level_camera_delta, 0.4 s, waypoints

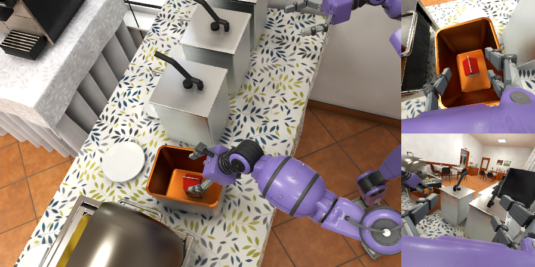R 173 813 822, -97 7 -21, -21 5 98, 128. L -149 1001 402, -62 77 15, 24 0 97, 87. Camera 1194, -12 87 47, 99 14 0

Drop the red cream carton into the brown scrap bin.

R500500500 L547427488500500500500
